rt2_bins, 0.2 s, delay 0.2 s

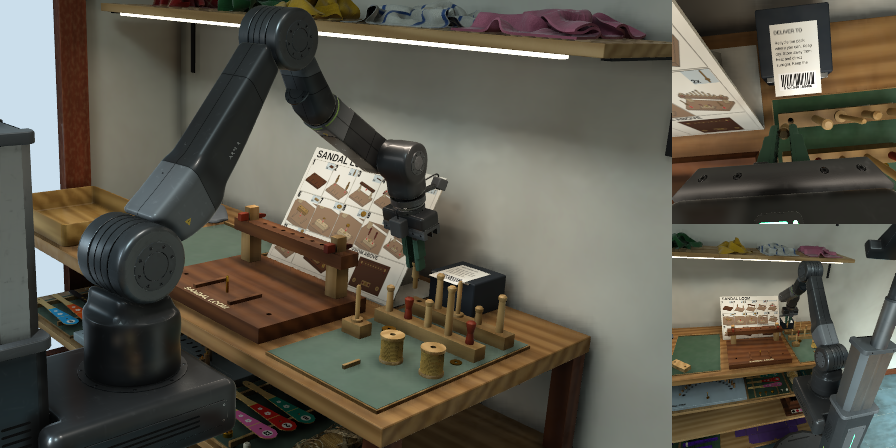R 700 -5 115, 26 0 -97, 0 -100 0, 14. Base. Camera -524 -1056 626, 66 70 -26, 73 -68 5

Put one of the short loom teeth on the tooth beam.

0 118 161 143 128 128 128 255 128 128 128
